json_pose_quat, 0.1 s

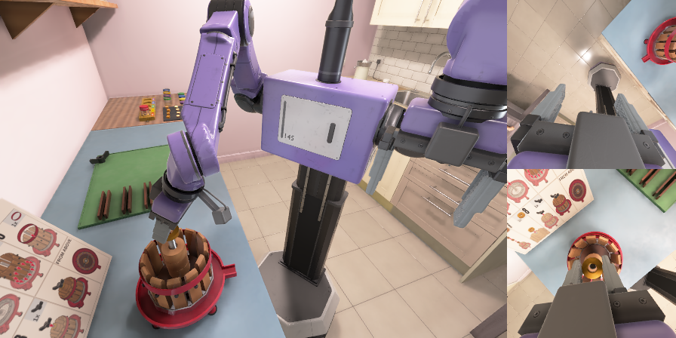R 547 -115 1099, 16 -39 -91, -92 -38 0, 39. L 389 259 1267, 0 0 -100, 0 -100 0, 94. Base. Camera 710 216 1468, -68 -48 -56, -59 81 2
{"right": {"position": [0.547, -0.115, 1.099], "rotation": [0.119, 0.811, -0.544, 0.178], "gripper": 0.039}, "left": {"position": [0.389, 0.259, 1.267], "rotation": [0.000, -1.000, -0.001, 0.000], "gripper": 0.094}, "base": [0.000, 0.000, 0.000]}

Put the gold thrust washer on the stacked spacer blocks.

{"right": {"position": [0.547, -0.114, 1.098], "rotation": [0.121, 0.811, -0.543, 0.180], "gripper": 0.029}, "left": {"position": [0.389, 0.260, 1.267]}}
